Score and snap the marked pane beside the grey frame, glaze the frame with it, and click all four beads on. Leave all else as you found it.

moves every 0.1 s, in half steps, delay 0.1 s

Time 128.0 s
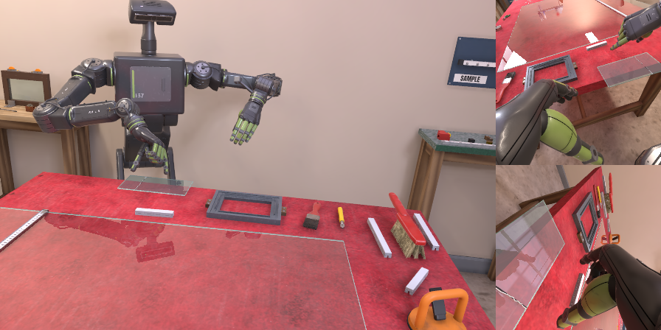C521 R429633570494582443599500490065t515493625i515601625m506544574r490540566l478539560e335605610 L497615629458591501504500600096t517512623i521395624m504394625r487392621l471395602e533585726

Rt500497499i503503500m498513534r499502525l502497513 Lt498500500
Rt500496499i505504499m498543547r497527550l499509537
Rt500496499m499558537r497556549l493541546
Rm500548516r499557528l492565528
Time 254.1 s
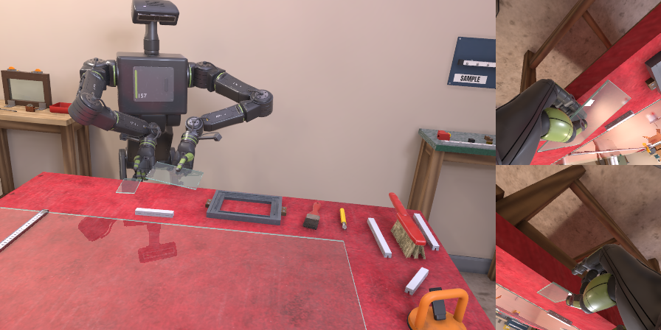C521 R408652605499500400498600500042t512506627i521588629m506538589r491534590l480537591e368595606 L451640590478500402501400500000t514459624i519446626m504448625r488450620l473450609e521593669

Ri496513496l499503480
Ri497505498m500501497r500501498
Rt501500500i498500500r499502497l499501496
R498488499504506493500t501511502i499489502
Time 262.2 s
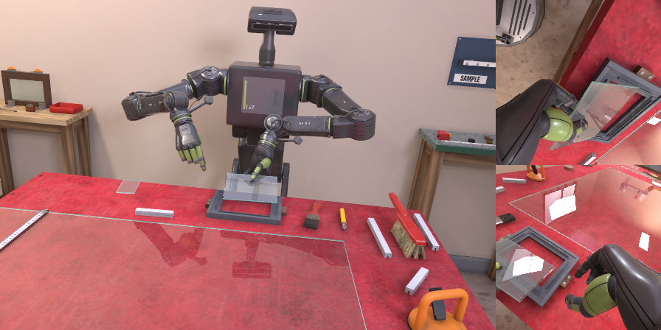C521 R473623564537593505512500401018t515523625i515570626m506543575r490540566l479539560e403599641 L514638571450526417489403476000t516460624i522447626m504448625r488450620l473450609e605590595

hold
hold
hold
L498502500
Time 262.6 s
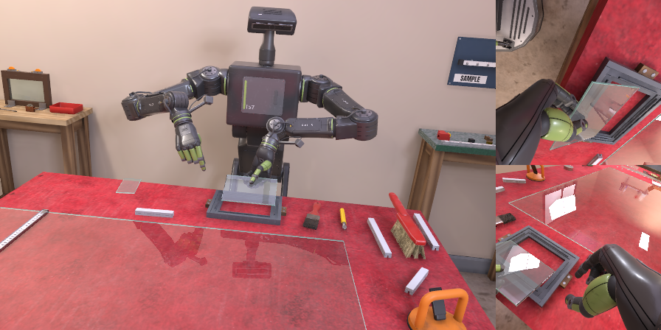C521 R472623564537593505512500401018t515523625i515570626m506543575r490540566l479539560e403599641 L514639571448526419489404476000t516460624i522447626m504448625r488450620l473450609e605590595

L496506502504500500500
L498510502514500499500
L500510500522500498500
L500508498528500497500
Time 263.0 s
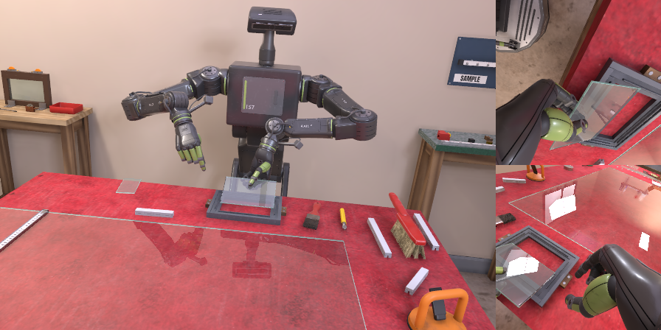C521 R472623564537593505512500401018t515523625i515570626m506543575r490540566l479539560e403599641 L513641571448534421488406467000t515460624i522447626m504448625r488449620l472450609e605589595

L502508500532500497500
L502506500532498497500t505472487r501505497l502502499
L504506498532498497500
L504506498528498499500
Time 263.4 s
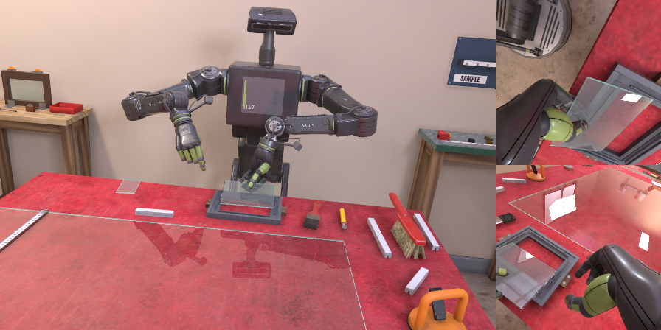C521 R472623564537593505512500401018t515523625i515570626m506543575r490540566l479539560e403599641 L513644571450553432485417447000t515461625i522449625m504447626r488445622l470448610e604587594

L504504498522498498500i497516492l505504499
hold
L504504500506500499500
hold
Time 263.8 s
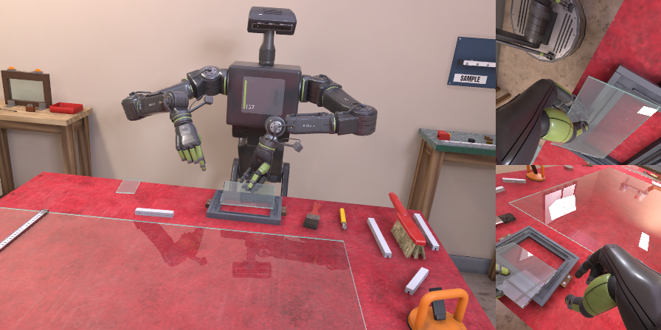C521 R472623564537593505512500401018t515523625i515570626m506543575r490540566l479539560e403599641 L513644571450558436485422440000t515463625i525451625m504448626r488445622l471448610e603586594

L504506502t506469486i494514493m500504498r501509495l505504498
Lt504476490i494511494m500503498r501507497l504503499
Lt501492498i498504499m500501500r500502499l501501500
L504504502t500501500i503500500m500499500r500499500l500499500
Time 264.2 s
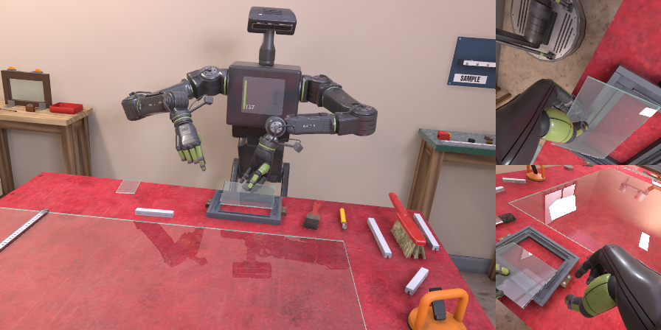C521 R472623564537593505512500401018t515523625i515570626m506543575r490540566l479539560e403599641 L513644571450559436485422440000t514463625i521449625m504447626r488444622l471447610e603586594

Lt501503500i504498500m500497500r500497500l500497500
Lt501504500i503495500m500495500r500495500l500494500
Lt501505499i501489500m500492499r500493500l501490500
Li500486501r500497500l501493499
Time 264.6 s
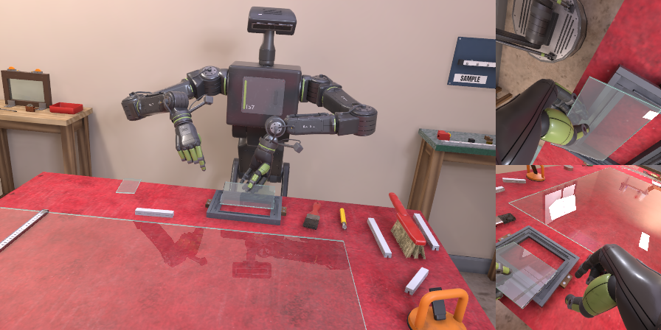C521 R472623564537593505512500401018t515523625i515570626m506543575r490540566l479539560e403599641 L513644571450560437485422439007t515468625i524449623m504442626r488439622l471442610e603586594

Lt500501499i498484502l501495499
L502504504500500498500t500498500i498484504
L502498500500500500500i496484504r499500500
Li496484504
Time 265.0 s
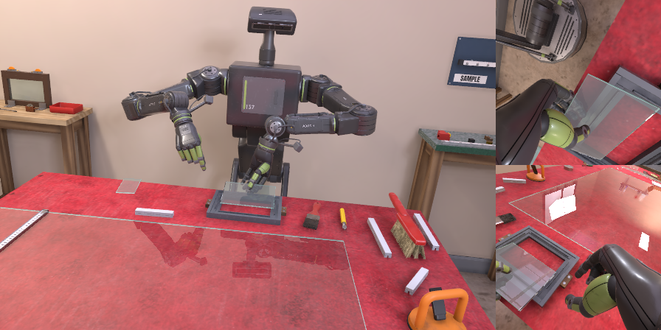C521 R472623564537593505512500401018t515523625i515570626m506543575r490540566l479539560e403599641 L513644571451560437485423438013t515469625i521443622m504439625r488438622l472437609e603586594

L500502500i497484504
Li497485504
Li502503501r500501499
Li503509500
